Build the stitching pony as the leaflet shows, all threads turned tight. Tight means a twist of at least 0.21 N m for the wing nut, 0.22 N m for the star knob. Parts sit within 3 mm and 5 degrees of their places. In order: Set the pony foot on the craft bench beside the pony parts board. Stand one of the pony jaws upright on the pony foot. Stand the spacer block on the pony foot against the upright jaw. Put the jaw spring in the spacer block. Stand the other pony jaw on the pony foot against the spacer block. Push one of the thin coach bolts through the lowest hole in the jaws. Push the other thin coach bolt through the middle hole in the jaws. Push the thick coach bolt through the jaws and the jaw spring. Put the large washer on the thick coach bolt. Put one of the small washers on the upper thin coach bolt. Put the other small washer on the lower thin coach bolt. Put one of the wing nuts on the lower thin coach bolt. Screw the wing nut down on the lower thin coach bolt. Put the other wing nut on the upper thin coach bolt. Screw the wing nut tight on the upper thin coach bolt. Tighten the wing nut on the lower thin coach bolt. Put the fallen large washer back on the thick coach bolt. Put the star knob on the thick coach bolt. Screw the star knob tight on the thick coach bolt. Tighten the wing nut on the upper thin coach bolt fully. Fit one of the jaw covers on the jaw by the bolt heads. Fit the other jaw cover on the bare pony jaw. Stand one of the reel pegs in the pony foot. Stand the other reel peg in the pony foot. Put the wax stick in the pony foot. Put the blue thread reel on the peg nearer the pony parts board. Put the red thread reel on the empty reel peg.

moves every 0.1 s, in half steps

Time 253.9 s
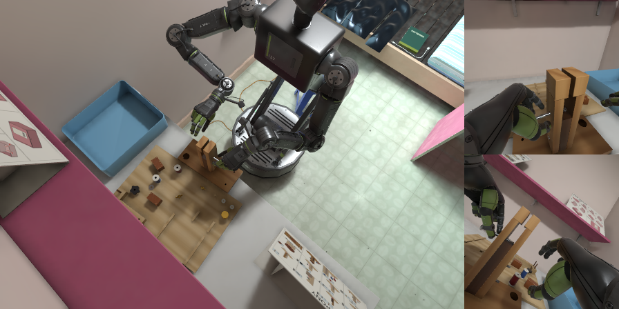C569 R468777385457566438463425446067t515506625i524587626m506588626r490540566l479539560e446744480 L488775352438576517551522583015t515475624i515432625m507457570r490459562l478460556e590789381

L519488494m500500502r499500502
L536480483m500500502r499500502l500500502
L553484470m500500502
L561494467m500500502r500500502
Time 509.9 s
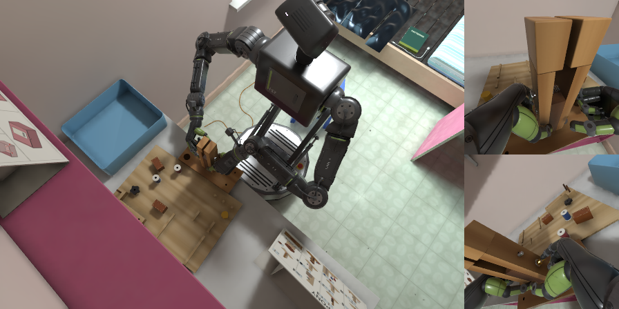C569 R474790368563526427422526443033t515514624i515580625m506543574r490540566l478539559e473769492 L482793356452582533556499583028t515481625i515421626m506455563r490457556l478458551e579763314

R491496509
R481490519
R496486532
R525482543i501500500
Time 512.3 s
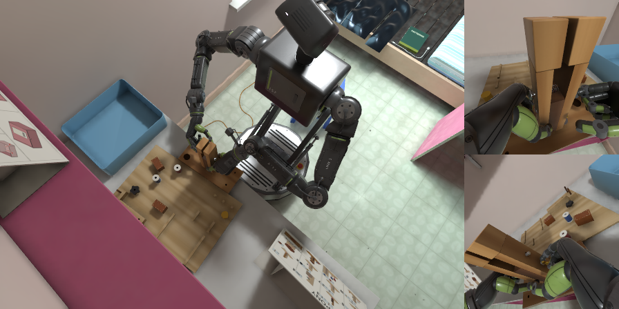C569 R474785369563526427423527443030t515514624i516575625m506543574r490540566l478539559e473768493 L481793355452582532555499583027t515480624i515420626m506455563r490457556l478458551e580763313

R495510488
Ri500512500
Ri499514500
Ri499516500
hold
Ri498518500 Lt500488497i502518497
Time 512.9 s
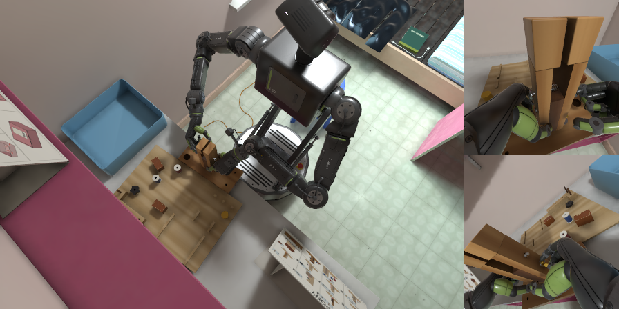C569 R474785368563526427422526443030t515514624i516574625m506543574r490540566l478539559e473769493 L482793355452582532555499583027t515480624i515420626m506455563r490457556l478458551e580763313

Ri498518500 L502502501t501475493i503530493m500500501r500500501l501500501
Ri498519500 L502504501t503465487i505541486
Ri498520500 L502504501t503465487i505541486r499500500l501500500
L502506501t503464487i506542486l500500499
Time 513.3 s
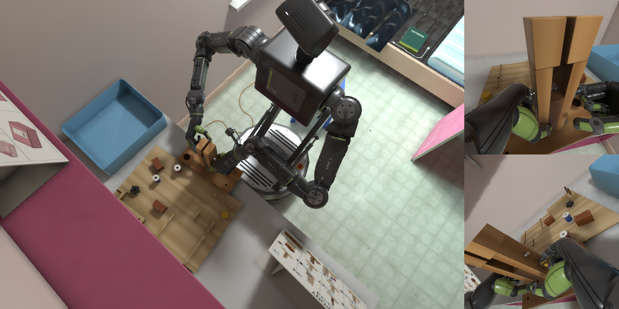C569 R474785368563526427422526443031t515514624i515576625m506543574r490540566l478539559e473769493 L481793355452582532556500583025t515478624i514420625m506455564r490457557l479458552e580763314

Ri498520499 Li506541486m500500499
R498506495i499520499
Ri499521499
hold
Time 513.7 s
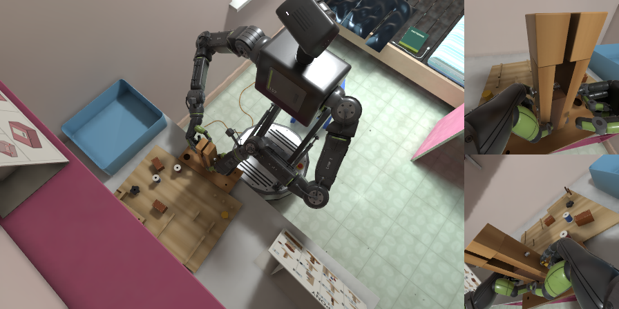C569 R474785368563526427422526443031t515514624i515577625m506543574r490540566l478539559e473768493 L482794355452582532555499584025t518478624i524420626m506455563r490458556l478458551e580763314

hold
Ri498519498
Ri498509498
Ri500489500
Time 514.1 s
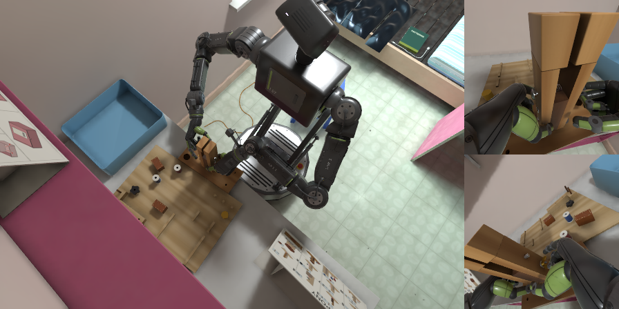C569 R474786367563526427422526443042t515514624i514598624m506543574r490540566l478539559e473769492 L482794355453582533555498584026t518480624i525422626m506455563r490458556l478458551e580763314

R501506503i501483501 L497504501t501462486
R501510503i501485501 L497508501
R502514501i501489500 L497510501
R502516501i500489500 Lt502462486i495539486
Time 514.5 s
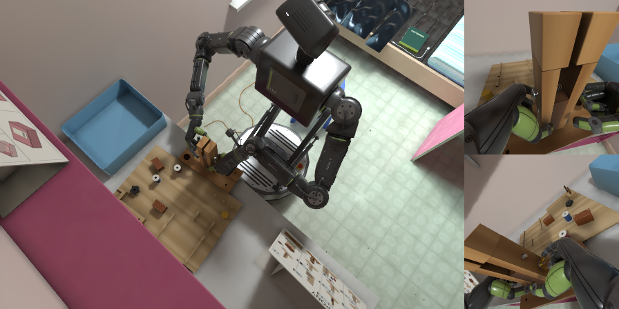C569 R473788368563526427422526443036t515514624i515587625m506543574r490540566l478539559e473769492 L482794355452581533555499584026t518480624i525423625m506455563r490458556l478458551e580763314

R504516502i500488500
R502512501i500490500 Lt503461486
hold
hold
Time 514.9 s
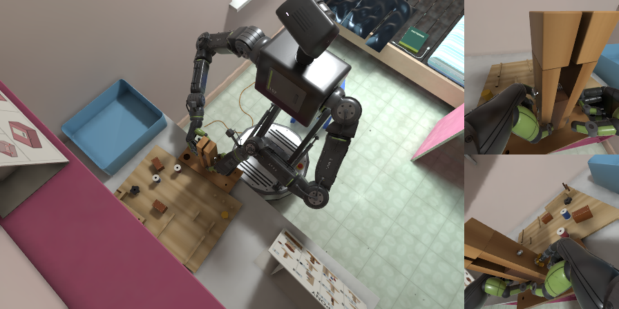C569 R474791368563526427422527443030t515514624i515576625m506543574r490540566l478539559e473769492 L482794355452581533555499583026t519480624i525422625m506455563r490458556l478458551e580763314

Ri501499500
Lt504461486
Ri501500500
Ri500501500
Ri500502500 Lt505461486i496540486
R497500501
Ri500502500
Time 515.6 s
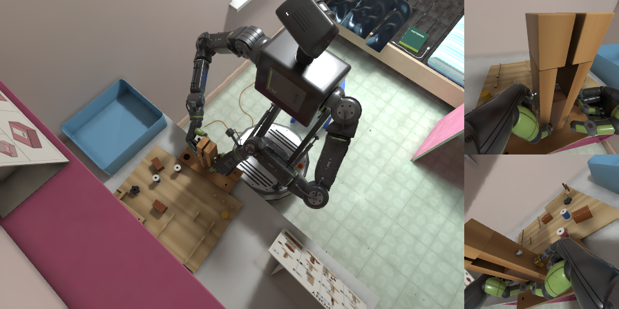C569 R473791368563526427422527443031t515514624i515577625m506543574r490540566l478539559e473769492 L482794355452581533556500583026t517480624i513422625m506455563r490458556l478458551e580763314

Lt508461486i507538489
hold
Ri500501500
L496506503t503462486i502539486
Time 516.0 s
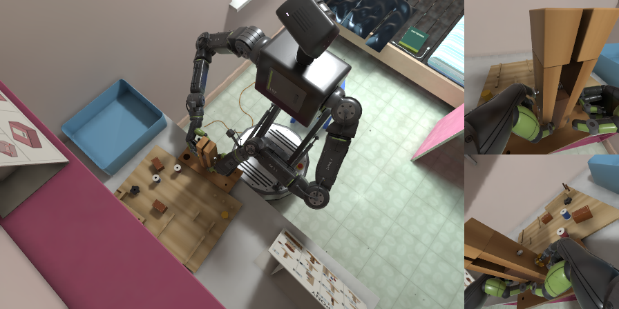C569 R474791368563526427422527443032t515514624i515579625m506543574r490540566l478539559e473769492 L482795355452582533556499583026t521480624i520422626m506455563r490458556l478458551e581763313

R503500504 L493506501
R506502510 L489506494
R509504514 L491506491
R510504515 Li504537488
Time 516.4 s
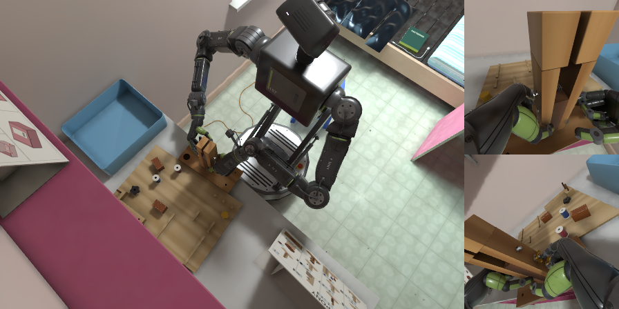C569 R475791370563526427422526443032t515514624i515579625m506543574r490540566l478539559e474768494 L481794355453581534557499582027t519482624i516424625m506455563r490458556l478458551e580763313

R507504508
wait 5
R498500499
hold
R498502499 Lt502459486
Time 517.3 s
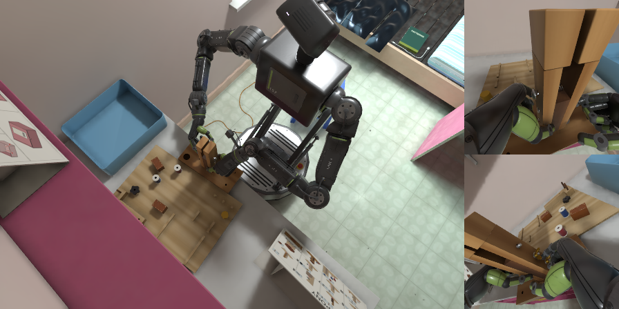C569 R476792371563526427422526443032t515514624i515579625m506543574r490540566l478539559e475768495 L482795354453582533556499583027t520482624i519424625m506455563r490458556l478458551e581763313

hold
hold
R498498499 L493506496
R501496503 L493512496
